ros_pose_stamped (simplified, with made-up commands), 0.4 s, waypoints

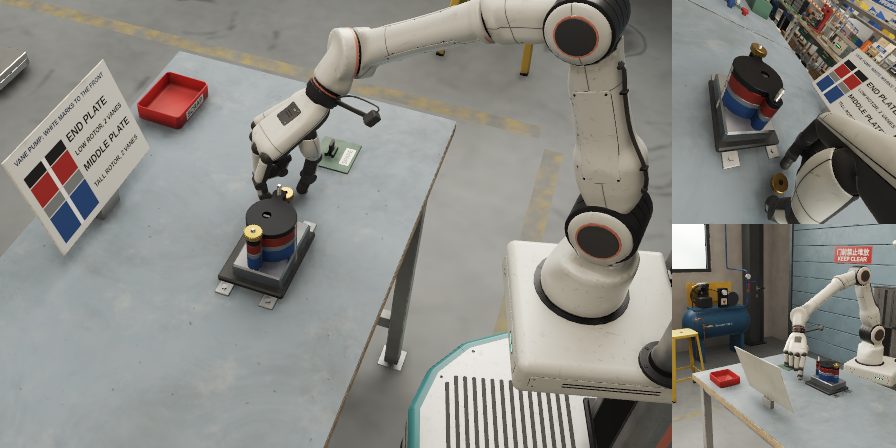R 611 -124 22, 0 1 -100, 87 50 0, 27, tips 21 33 176, 21 101 178, 9 62 102, -14 56 92, -30 55 84. Base. Camera 479 975 1097, 2 -69 -72, -100 -7 4
pose: {position: {x: 0.6115, y: -0.1238, z: 0.0218}, orientation: {x: -0.501, y: -0.865, z: -0.003, w: 0.001}}
gripper: {position: 0.0272}
thumb: {thumb_x: 0.0211, thumb_y: 0.0329, thumb_z: 0.1765}
index: {index_x: 0.0215, index_y: 0.1007, index_z: 0.1777}
middle: {middle_x: 0.0089, middle_y: 0.0620, middle_z: 0.1020}
ring: {ring_x: -0.0139, ring_y: 0.0557, ring_z: 0.0916}
little: {little_x: -0.0302, little_y: 0.0551, little_z: 0.0837}
base: {forward: 0.0000, left: 0.0000, turn_left: 0.000}

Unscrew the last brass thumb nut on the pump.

pose: {position: {x: 0.6114, y: -0.1236, z: 0.0479}, orientation: {x: -0.501, y: -0.865, z: -0.003, w: 0.001}}
gripper: {position: 0.0268}
thumb: {thumb_x: 0.0208, thumb_y: 0.0324, thumb_z: 0.1765}
index: {index_x: 0.0213, index_y: 0.0998, index_z: 0.1776}
middle: {middle_x: 0.0089, middle_y: 0.0621, middle_z: 0.1048}
ring: {ring_x: -0.0139, ring_y: 0.0568, ring_z: 0.0936}
little: {little_x: -0.0295, little_y: 0.0552, little_z: 0.0848}
base: {forward: 0.0001, left: 0.0002, turn_left: 0.000}
